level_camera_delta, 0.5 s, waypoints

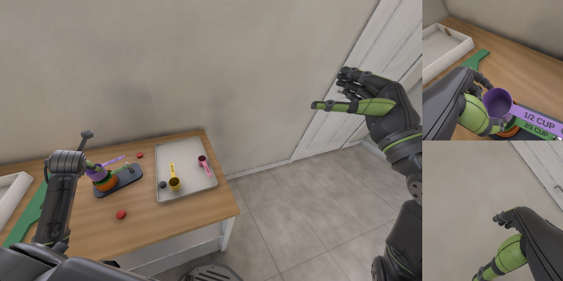R 260 121 300, -65 2 76, 70 -35 62, 96, tips 15 -12 123, 21 106 124, 4 106 125, -13 107 122, -28 104 102. L -492 488 357, 5 92 39, 99 0 -13, 36, tips 15 -13 124, 15 -84 125, 6 -45 63, -10 -42 56, -22 -42 51. Base. Camera 621, 0 67 74, 100 0 0

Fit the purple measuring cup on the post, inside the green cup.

R501500501500500500500 L504522500503500500485t501485498i501514499m500500500r500501501l500500500 B500500500
